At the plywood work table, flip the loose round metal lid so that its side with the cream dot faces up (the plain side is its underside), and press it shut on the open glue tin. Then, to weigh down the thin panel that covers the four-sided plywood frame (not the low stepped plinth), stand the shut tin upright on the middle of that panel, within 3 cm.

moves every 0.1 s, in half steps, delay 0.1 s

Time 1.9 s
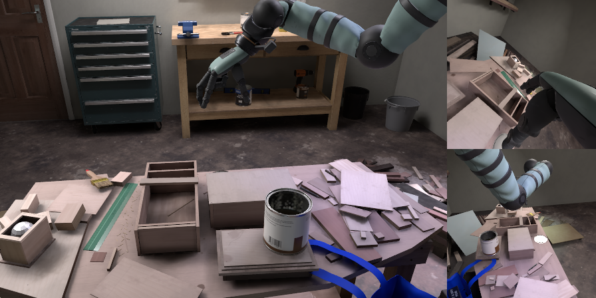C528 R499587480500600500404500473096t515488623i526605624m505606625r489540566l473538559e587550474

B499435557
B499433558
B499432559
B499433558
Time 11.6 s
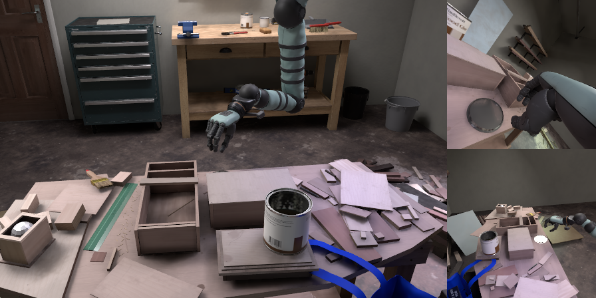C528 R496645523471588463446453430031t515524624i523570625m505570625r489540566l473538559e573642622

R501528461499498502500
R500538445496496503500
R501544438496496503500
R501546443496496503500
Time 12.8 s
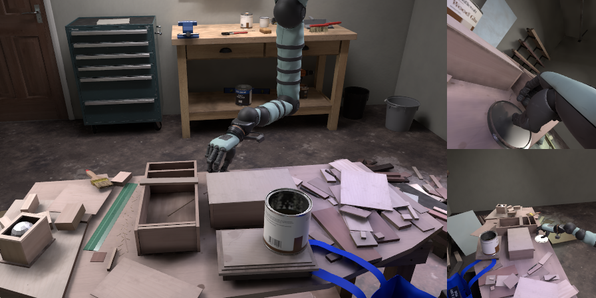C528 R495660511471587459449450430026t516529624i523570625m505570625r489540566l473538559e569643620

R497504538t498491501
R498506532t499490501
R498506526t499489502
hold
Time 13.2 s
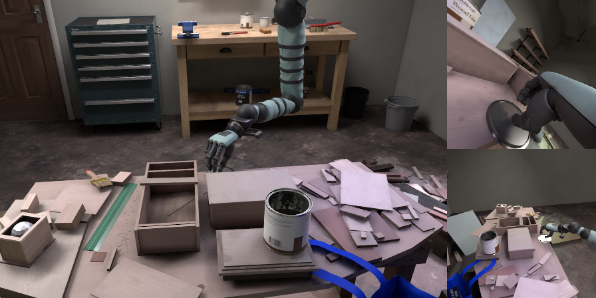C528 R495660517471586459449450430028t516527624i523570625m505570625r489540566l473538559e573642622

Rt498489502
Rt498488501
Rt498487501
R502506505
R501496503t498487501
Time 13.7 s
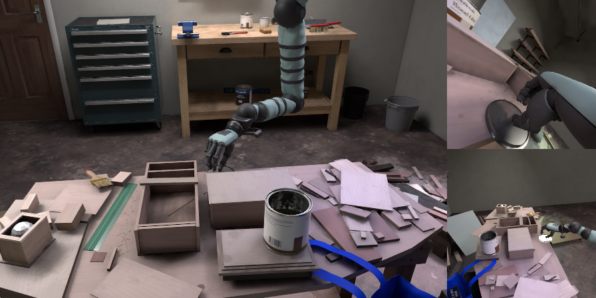C528 R495660517471586459449450430029t515526624i523570625m505570625r489540566l473538559e573642622

R500486500t498487501
R500476500t499490501
R505472509499500502500t500498501
R521482530493502505500t501507500
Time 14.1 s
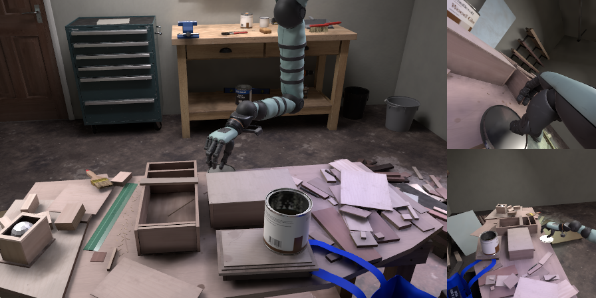C528 R495655518470586459450450430041t513514625i523570625m505570625r489540566l473538559e573642622

R535496551487504509500t501510499
R546506565479506516500t501508499
R545510562472506522500i500498500m500498500
R534516548467504526500i500499500m500499500
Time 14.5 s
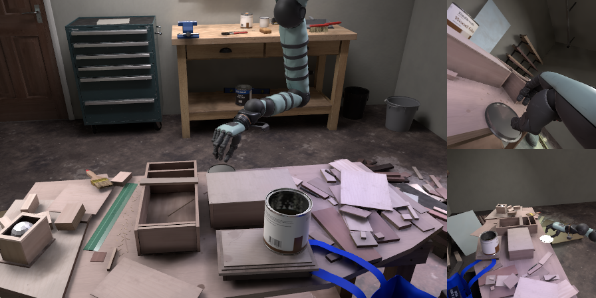C528 R502655528461578450452437438032t515523624i523570625m505570625r489540566l473538559e586635639

R521522530464502529500t501509498i500496499m500496498r500500499l500500499
R510526516461502530500t500502500i500498500m500498500r500501500l500499500
R505530507461500530500t500505499i500497499m500497499l500499500
R502532501460500532500t501513496i499493498m500493498r500501498l500500498
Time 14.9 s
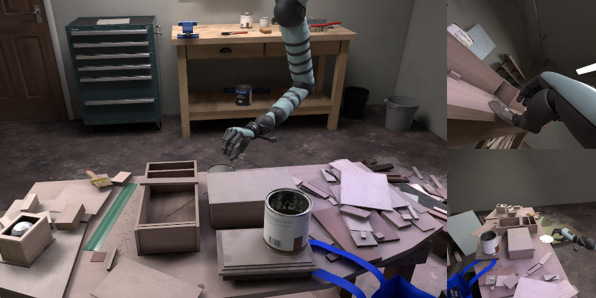C528 R506659534446552433468414459024t515528624i522566625m505567625r489540566l473537559e587633643

R501532498457500533500t500499500i500501500m500501500r500499500l500501500
R498532499457498533500r500499501
R498528499462500528500t499492503m500504502e452530430
R500522496471500524500i500501501l500500501e452524434
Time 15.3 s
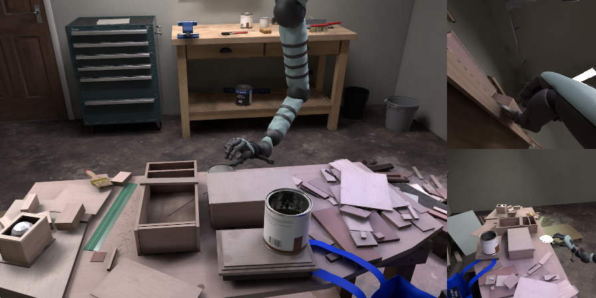C528 R506665534438515423491401488023t515528623i522566625m505566624r489540566l473538559e578640630

R500512496481500515500e470514452
R498504499
R500500500497500501500
hold
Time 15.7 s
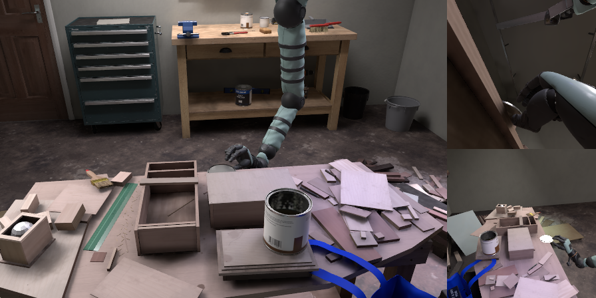C528 R506667534438500422500400500025t515527625i522567626m505567625r489540566l473538560e574641624

hold
hold
hold
R495500488t500504500i500497500m500497500
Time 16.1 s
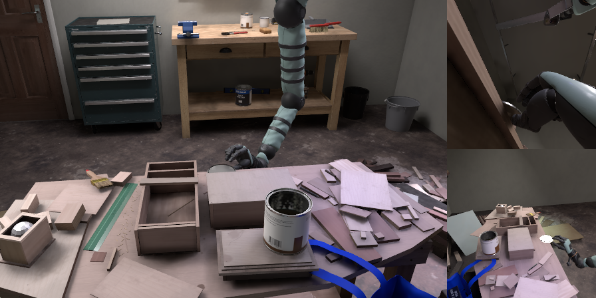C528 R506666533438500422500400500025t515527625i522567626m505567625r489540566l473538560e574641624

R489500477500498500500t500506500i499495500m500495500
R486500473t500503500i500497500m500498500
R492500480501498498500t501510498i500495499m500496499r500500499l500500499
R495500491t500501500i500499500m500498500l500499500
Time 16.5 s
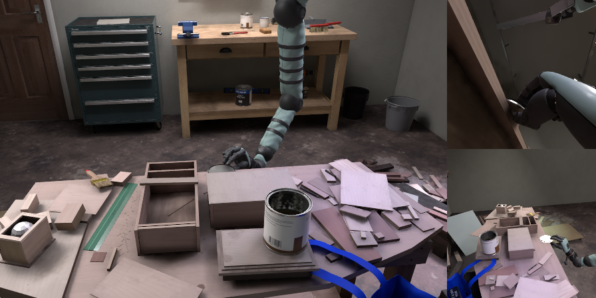C528 R504666529439500421500400500015t515533624i522562625m505563625r489540566l473538559e571642621

Ri500499500
hold
Rt500501500i500498500m500499500r500500501
Rt500506500i500495500m500495500l500501500
Rm500495500
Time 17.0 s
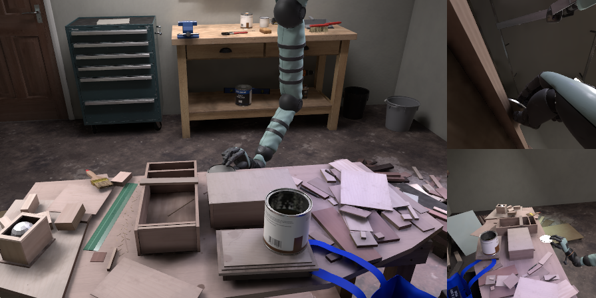C528 R503666528439501421499400500010t515535625i522559625m505560625r489540566l473537560e571642621

Rt500506500i499495500m500495500
Rt500506500i499495500m500495500
Ri499494500m500495500
Rt501510497i500496498m500496498r500500499
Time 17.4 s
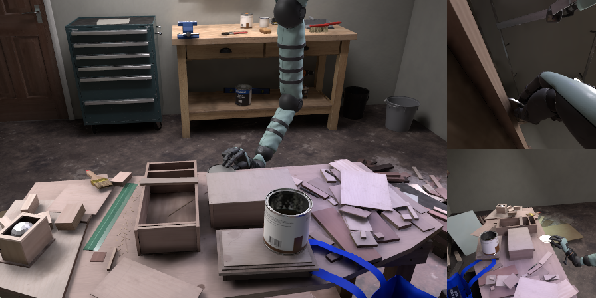C528 R503666528439500421499400500001t515539625i521555626m505555626r489540566l473538560e571642621

Rt503526488i499488494m500490493r500500497l500500498
Rt506539477i499482490m500483489
Rt507540475i498479489m500481488r500500497l500500497
Rt507540476i498477489m500480488r500500497
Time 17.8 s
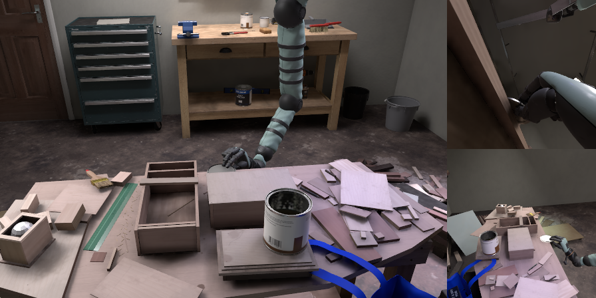C528 R503666528439500421500400500000t514542624i521554625m505554625r489540563l473538557e571642621

Rt507539476r500500497l500500498
Rr500500497l500500498
Rr500500497l500500498
hold
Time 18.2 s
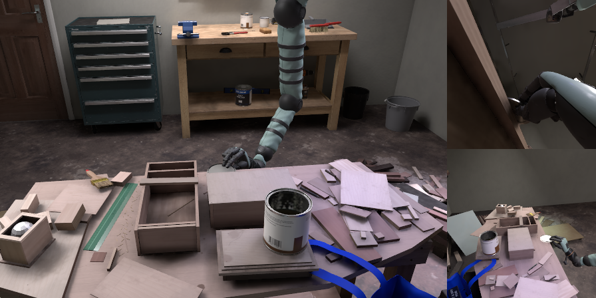C528 R503666528439500421500400500000t514542624i521554626m505554625r489540560l473538555e571642621

R500498500t508539476r500501498l500501498
R500484500
R500464500502500501500
R502444501504502502500i498477488r500501499l500501498
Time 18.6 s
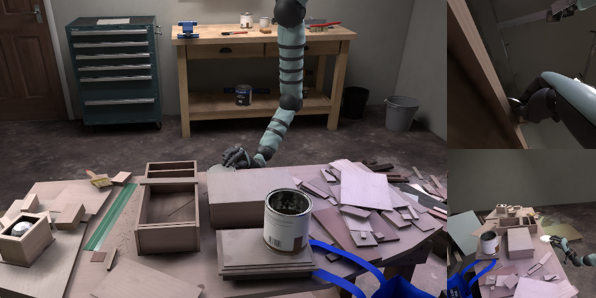C528 R503664528439500421500400500000t514542624i521554626m505554625r488541557l473539553e573642623

R502428501508506506500
R507406495521510517500
R512390488535514528500r500501499l500501499
R522392477543512539500
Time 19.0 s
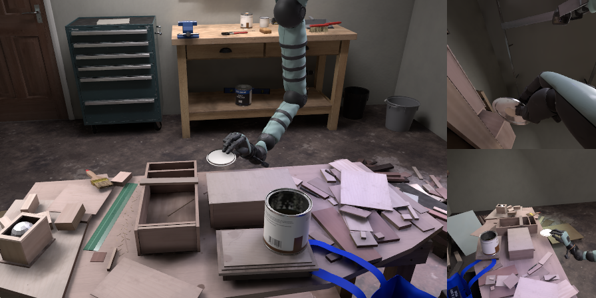C528 R504643527433505426511402483000t514542624i521554625m505554625r488542556l472540551e581638632

R528402465547508545500
R532416453547504550500
R534432448545500553500
R534446445542496556500
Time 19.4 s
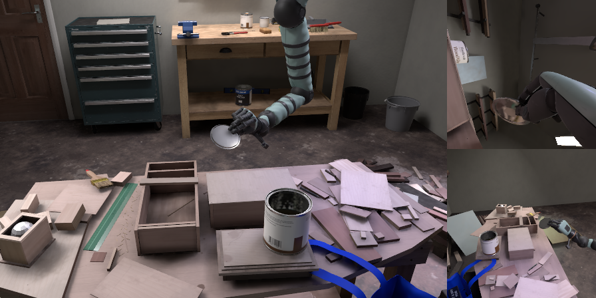C528 R510626520428506431538420454000t514542624i521554625m505554625r488542556l472540551e584637633

R533456441538494559500
R532466440535492560500
R533472438534490559500
R531478437531488560500
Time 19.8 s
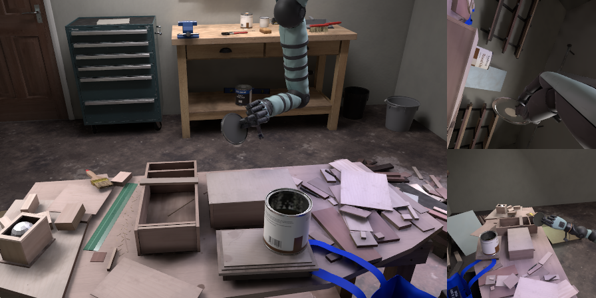C528 R517616507430495428567460438000t514542624i521554625m505554625r488542556l472540551e576641626

R529482436528488561500
R527488435527486562500
R527492435526486562500
R523496435524486561500
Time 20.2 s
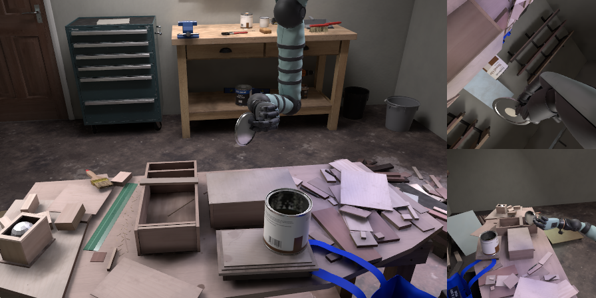C528 R524612492443481420580509441000t514542624i521554625m505554625r488542556l472540551e565643613

R523498435524486561500
R522502433523484562500
R522506433523482562500
R519506434523482562500
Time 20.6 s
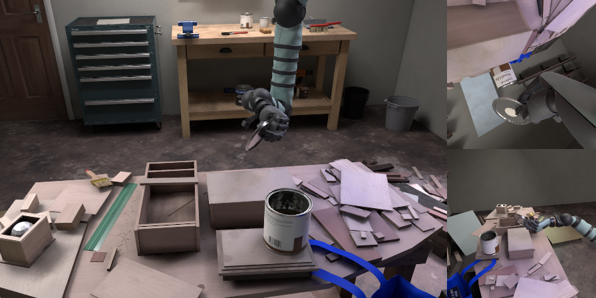C528 R530612477464474411570555455000t514542624i521554625m505554625r488542556l472540551e553643597

R516508432522482560500
R515512429522480560500
R515516429525480559500
R512518430527478558500
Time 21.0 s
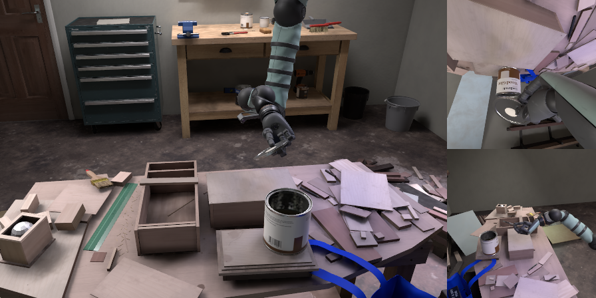C528 R534615462489478403540588476000t514542624i521554625m505554625r488542556l472540551e545637578

R511518432526478555500
R506516443524480547500
R507514459519484534500
R502508477511492519500t509539476r500501500
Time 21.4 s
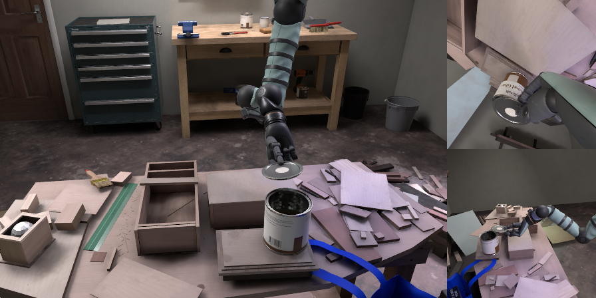C528 R537619447511498401503600498000t514542624i521554625m505554625r488542556l472540551e541628561

R502504492
R500502500502500501500
hold
hold
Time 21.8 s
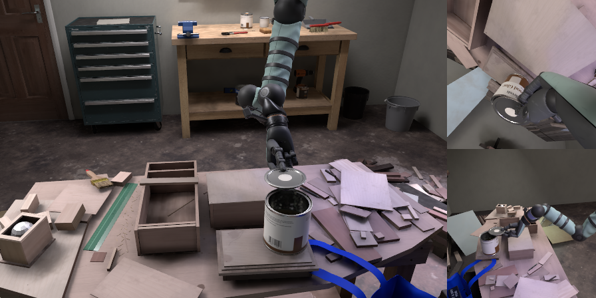C528 R537620446512501401500600500000t515542624i521554625m505554625r488543556l472540551e541627559

R502508487503500504500
R502516477507500508500
R503520475508500506500
R501522480506500505500
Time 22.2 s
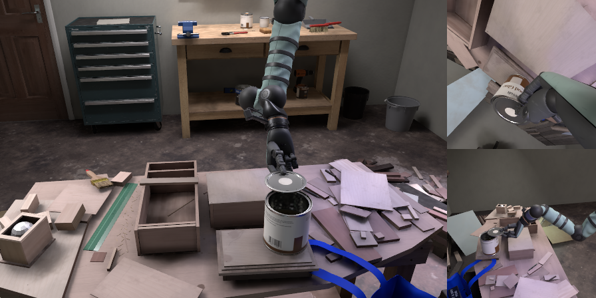C528 R538623442512505401496600505000t515542624i521554625m505554625r488543556l472540551e542626557

R499518488
R502510496t506531484i499482491m500485492
R501504498t502511496i499494498m500495498
R500502500t500499500i500501500m500501500
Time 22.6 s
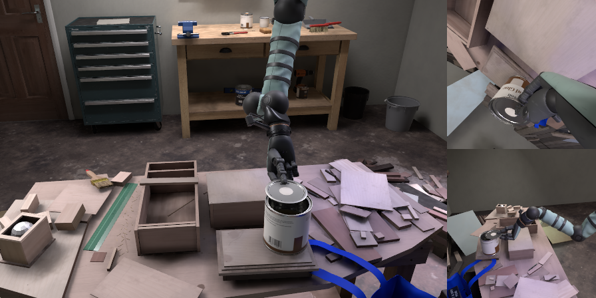C528 R537626441512507401494600506000t515542624i521555626m505554625r488543556l472540551e543627558

hold
hold
Rt500500499i500501500m500501500
Rt500498500i500503500m500503500
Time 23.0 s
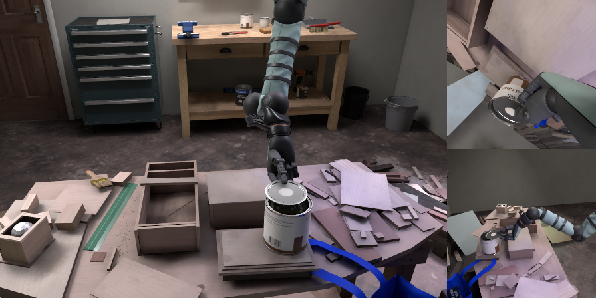C528 R537626441512507401494600506002t515539624i521556626m505556625r488543556l472540551e543627558

Rt500493499i501506499m500507499r500499503l500499502
Rt500489500i501509500m500509500r500498506l501498505
Rt500491500i501506500r500497507l501498506
Rt500495500m500503500r500498506l500498505
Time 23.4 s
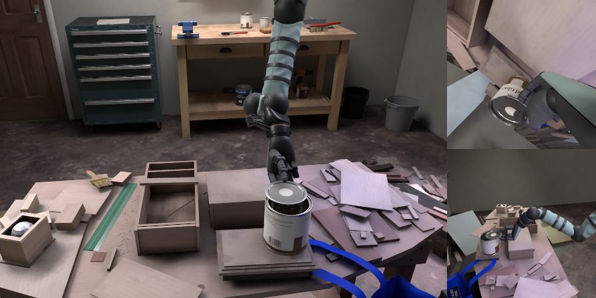C528 R537626441512506401494600506020t515530624i522565626m505565625r489541561l473538555e543627558

Rr500499504l500499504
Rm500499500
hold
Rr500500501
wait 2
R498500517
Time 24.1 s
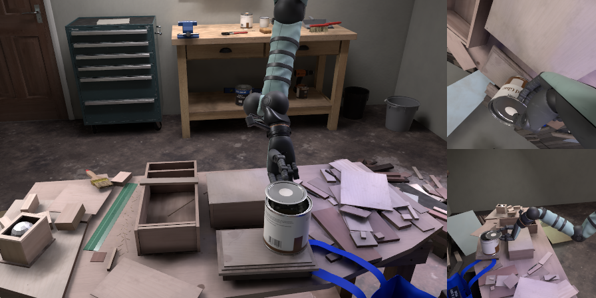C528 R537626441512507401494600506021t515529624i522565625m505564625r489540566l473537559e543627558

R496498536499502497500
R498494541497516483500
R499488533496530467500
R504484524495538455500
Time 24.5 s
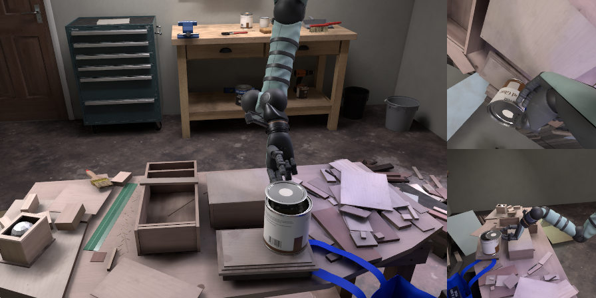C528 R537625448504504400504600504021t515529624i522565625m505564625r489540566l473537559e543630562

R503478517493544450500
R505476513493544445500
R506476510491542445500t500498501i500502500m500503500
R505476504491542445500t500494501i501506500m500506500
